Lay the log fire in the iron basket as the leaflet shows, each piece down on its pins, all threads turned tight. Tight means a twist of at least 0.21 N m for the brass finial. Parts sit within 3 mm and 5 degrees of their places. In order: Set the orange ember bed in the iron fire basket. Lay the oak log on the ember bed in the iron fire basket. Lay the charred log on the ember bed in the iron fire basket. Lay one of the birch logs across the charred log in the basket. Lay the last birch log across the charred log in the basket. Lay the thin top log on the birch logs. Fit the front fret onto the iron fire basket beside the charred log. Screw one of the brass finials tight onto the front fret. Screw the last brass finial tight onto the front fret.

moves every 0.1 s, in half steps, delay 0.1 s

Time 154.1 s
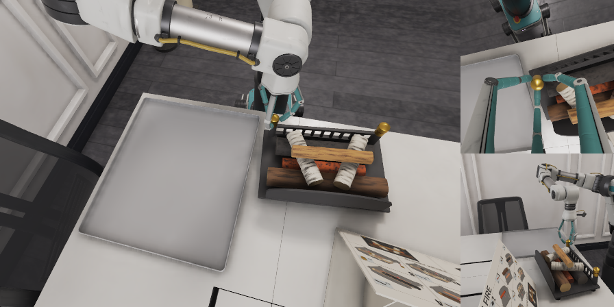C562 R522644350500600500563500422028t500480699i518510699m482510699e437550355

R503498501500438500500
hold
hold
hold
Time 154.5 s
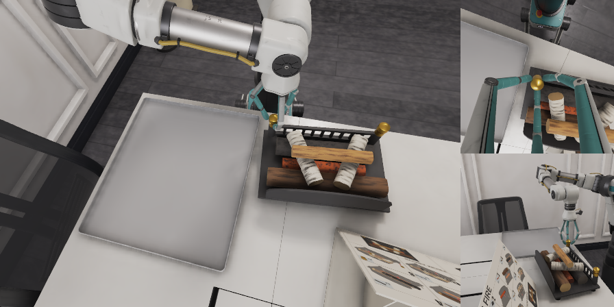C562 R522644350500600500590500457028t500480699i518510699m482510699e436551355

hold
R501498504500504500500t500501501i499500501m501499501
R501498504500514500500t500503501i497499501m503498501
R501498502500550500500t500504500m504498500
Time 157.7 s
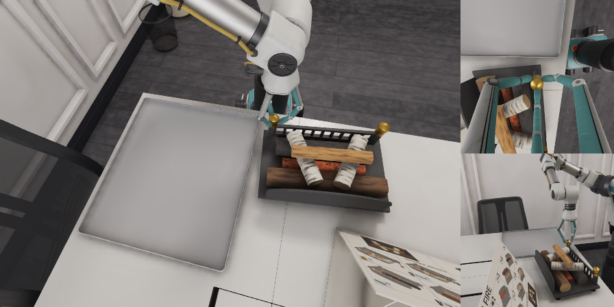C562 R522644350500600500576500565025t500481699i516510699m484509700e446527359

R503498501500640500500
R501496502500604500500e517468514
R501496502500562500500
hold
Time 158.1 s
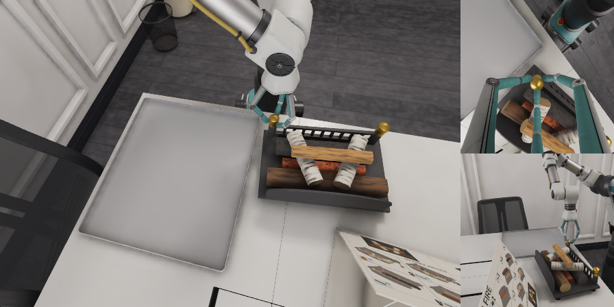C562 R522644350500600500600500503025t500481699i516510699m484509700e451520361

hold
hold
hold
R503496501500496500500t500504499i496497499m505495498
R503496501500486500500t500501500i499499500m502498500
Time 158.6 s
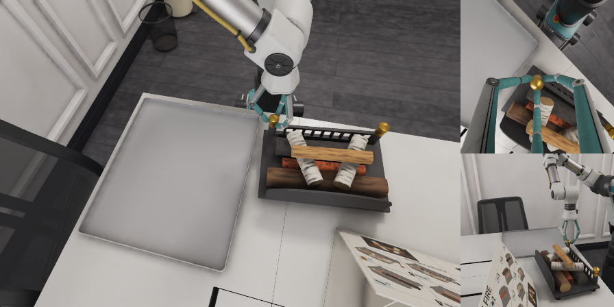C562 R522644350500600500600500496025t500481699i516510699m483509700e452519362

R503496501500450500500t500499500i501500500m499500500
R501498502500410500500t500499500i501501500m499501500
R501498502500378500500t500498500i502501500m499501500
R501500502500362500500t500498500m498502500
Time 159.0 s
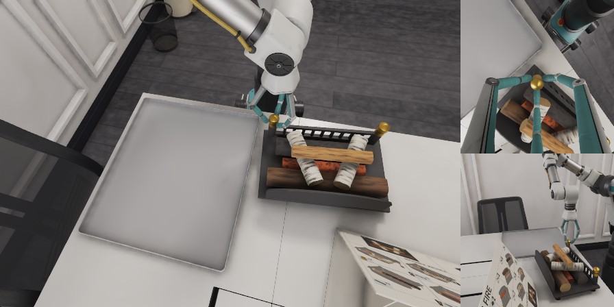C562 R522644350500600500599500516028t500479700i517510699m482510700e450521361

R503498501498356501500e473544488
R503498501498354501500
R503498501498354501500i501500500m499500499e481534492
R503498503500354500500m500500499
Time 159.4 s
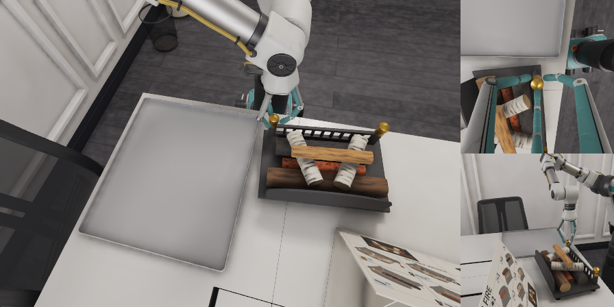C562 R522644350500600500554500584032t500477700i519511700m480512700e445529359

R503498501500354500500
R503498503500354500500
R503498501500352500500e481534493
R503498501500352500500
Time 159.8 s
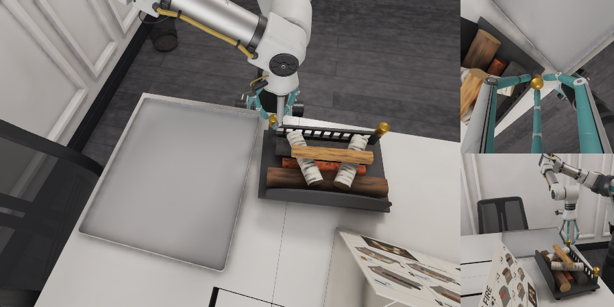C562 R522644350500600500489500599032t500477700i519511700m480511699e443533358

R503498501498352501500
R503498501500354500500e486528496
R501498502500354500500
R501498502500354500500
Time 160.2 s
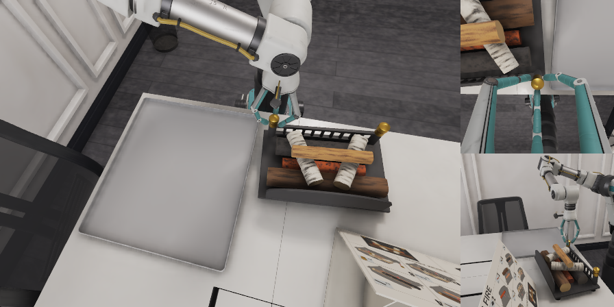C562 R522644350500600500422500562032t500477700i519511700m480511699e441538356

R503498501500354500500e484528497
R501498502500354500500
R503498503500352500500e487522500
R503498501500352500500
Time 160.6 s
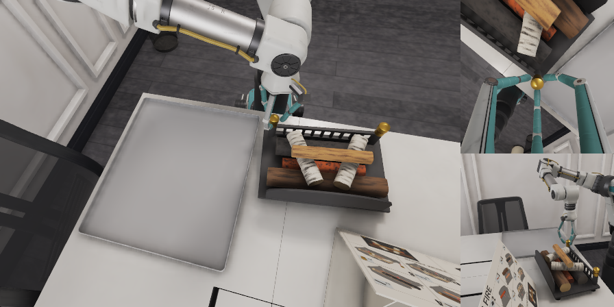C562 R522644350500600500401500490032t500477700i519511700m480511699e439542356

R503498501500352500500
R503500501500354500500e491522499
R503500501500354500500
R503498503500354500500
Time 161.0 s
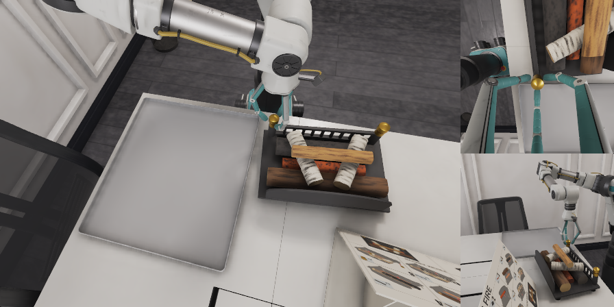C562 R522644350500600500437500422032t500477700i519511700m480511699e438545355

R501498504500354500500
R501498502500354500500e485522500
R501498502500354500500
R503498501500352500500e494514500
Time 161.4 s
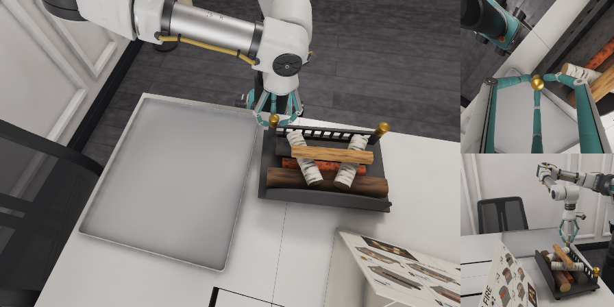C562 R522644350500600500519500402032t500477700i519511700m480511699e437549355

R503498501500352500500
R503498501500360500500
R503498503500396500500
R503498501
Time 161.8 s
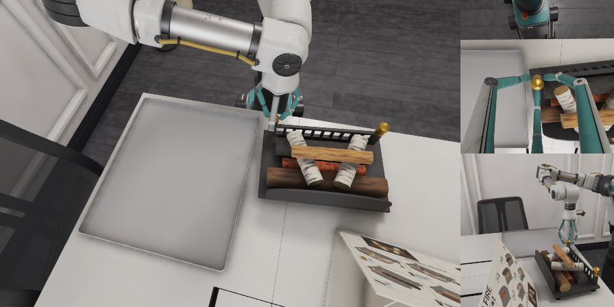C562 R522644350500600500577500436032t500477700i519511700m480511699e436551355

hold
hold
hold
hold
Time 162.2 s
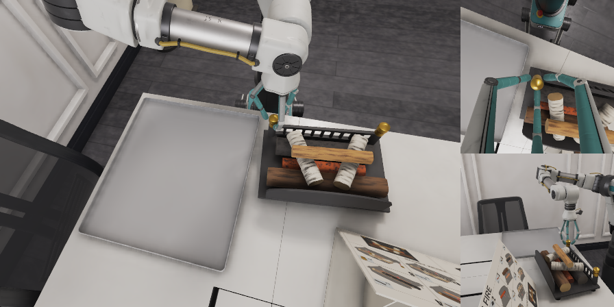C562 R522644350500600500591500458032t500477700i519511700m480511699e436552355

R503498501500504500500t500503500i497499500m502499500
R503498501500514500500t500505500i496497500m504498500
R503498501500550500500t500505500i496497500m504498500e499494503
R503498501500590500500t500501500i496498500m504498500
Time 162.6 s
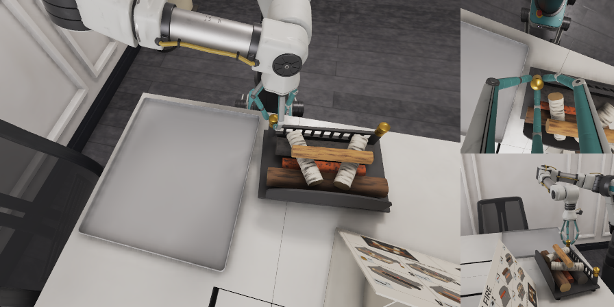C562 R522644350500600500589500455027t500480700i517510700m482510700e436552355

R503498501500622500500t500504498i495498498m504497498e499484504
R503498501500638500500t500508497i489496496m508494497
R501498502500644500500t500507498i491498497m506494497
R501498502500646500500e502480506
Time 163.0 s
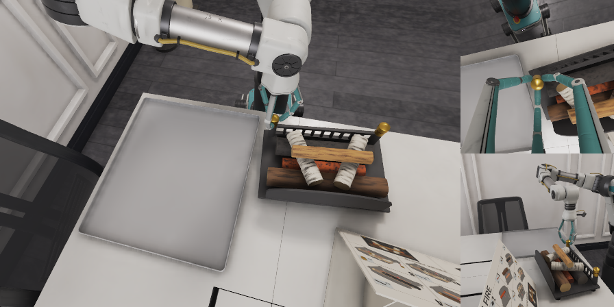C562 R522644350500600500547500412025t500482699i516508699m484510699e437550355

R501498502500646500500
R503498501500646500500t500505499
R501498502501646502500t500506498i490497497
R501498502501648502500m507493497e505484503
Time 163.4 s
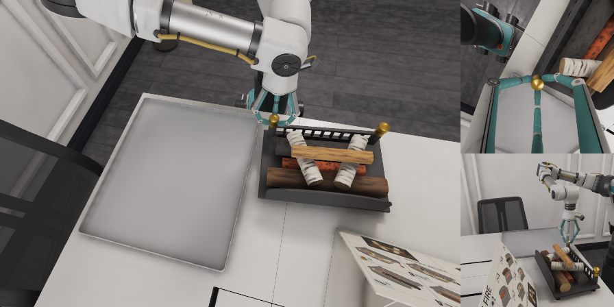C562 R522644350500600500472500404025t500482699i516509699m484510699e437547355

R501498502500648500500
R501498504500648500500t500507498i489497496e502478506
R501498504500646500500t500508498i488496496m509492497
R501496504500646500500e504476507
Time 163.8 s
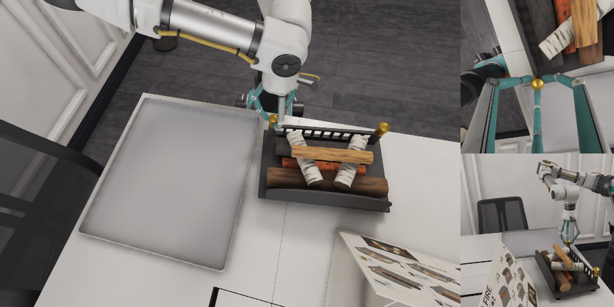C562 R522644350500600500408500461024t500482699i516509699m484510699e438543356

R501496504500646500500m508492497
R501496504500648500500
R503496503500648500500e506474506
R503498503501648502500
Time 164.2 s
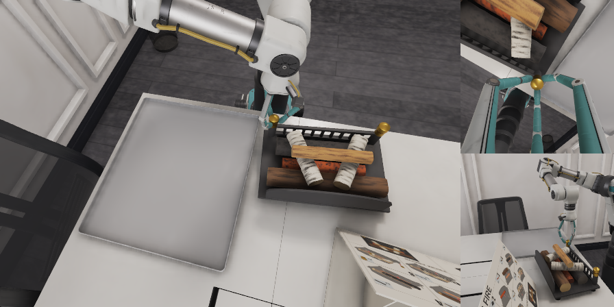C562 R522644350500600500407500537024t500482699i516508699m484509699e439540356

R503496503501646502500
R503496503500646500500e509472508
R503496503500646500500i488497497
R503496503500648500500e511468509
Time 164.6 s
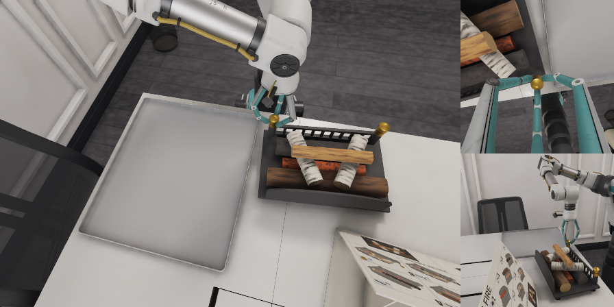C562 R522644350500600500451500587024t500481699i516508699m484509699e441537357

R503496503500648500500
R503496503500648500500
R503496503500646500500e514468510
R503496501500646500500
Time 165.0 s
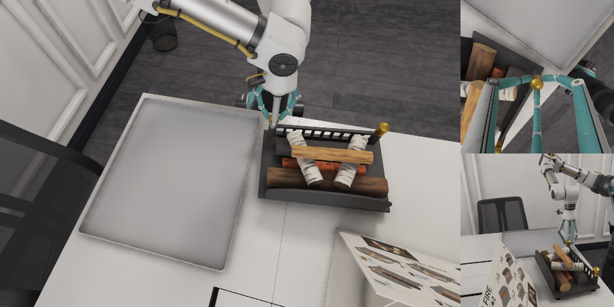C562 R522644350500600500528500596024t500481699i515509699m483509699e443531358

R504496501500646500500e521460512
R504496501500648500500
R503496501500648500500
R503496501500640500500m510494497
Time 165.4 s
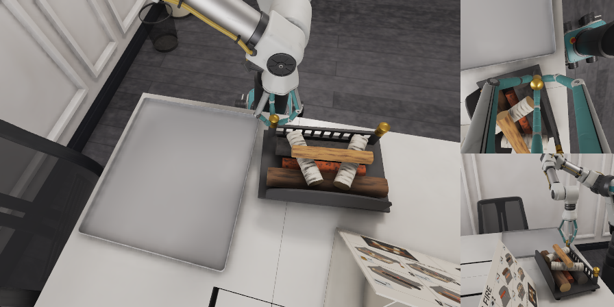C562 R522644350500600500587500549024t500481699i515509699m483509699e447525360

R503496501500604500500
hold
hold
hold
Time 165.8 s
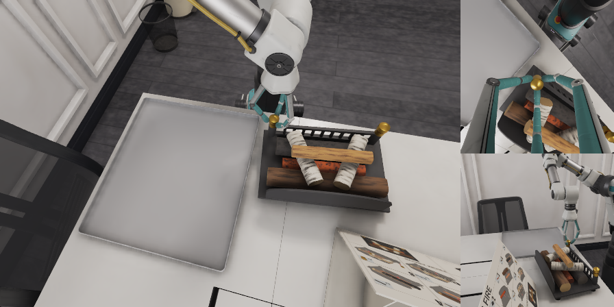C562 R522644350500600500600500498024t500482699i515509700m483510699e450521361

hold
hold
R503496501500498500500t500506498i492497497m508495497
R503496501500486500500t500502499i497499499m503498499
R503496501500450500500t500499500i501500500m499500500
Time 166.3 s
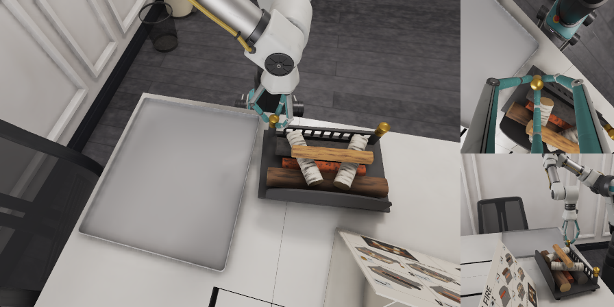C562 R522644350500600500600500496024t500482699i515509700m483510699e450520361

R503498501500408500500t500499500i501501500m499501500e481524493
R503498501500376500500t500499500i502501500m499502500
R503498501498360501500t500498500i502501500m498502500
R503498501498354501500m499501500
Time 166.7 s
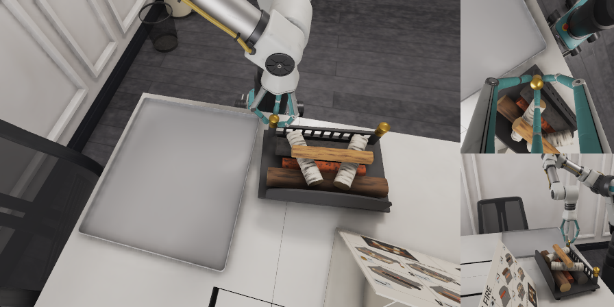C562 R522644350500600500591499542029t500479699i517510700m481511700e447525360

R503498501498352501500i502501500
R501498502500352500500
R501500502501352502500e476538491
R501498502500352500500t500499500
